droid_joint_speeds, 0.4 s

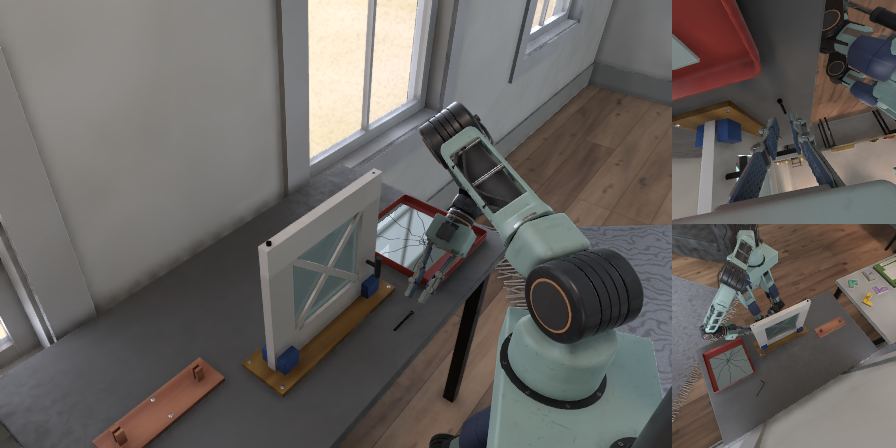R joints 49 78 -37 81 62 92 0, 268 -326 58, 29 71 -64, -93 37 0, 20. Torso joints 383. Base. Camera 191 581 934, 23 -76 -61, -95 -31 2

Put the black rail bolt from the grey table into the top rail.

[0.02, 0.07, 0.03, -0.06, 0.02, -0.03, 0.00, 0.85, 0.000, 0.000, 0.000, 0.000]
